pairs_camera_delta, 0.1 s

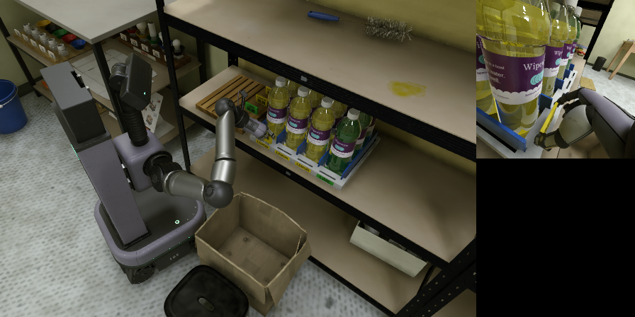R 100 -95 1249, 35 22 91, 78 48 -42, 39, tips 12 4 104, 13 75 105, 5 38 54, -8 35 48. Base. Camera 1521, 0 -67 -74

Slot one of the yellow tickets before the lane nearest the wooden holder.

position x=-1 y=+1 z=+2 rotation rx=-0.5 ry=+0.2 rz=-0.3 grip=-15 thumb thumb_x=+0 thumb_y=+6 thumb_z=+0 index index_x=+0 index_y=-6 index_z=+0 middle middle_x=+0 middle_y=+0 middle_z=+0 ring ring_x=+0 ring_y=+0 ring_z=+0 | base forward=+0 left=+0 turn_left=+0.0
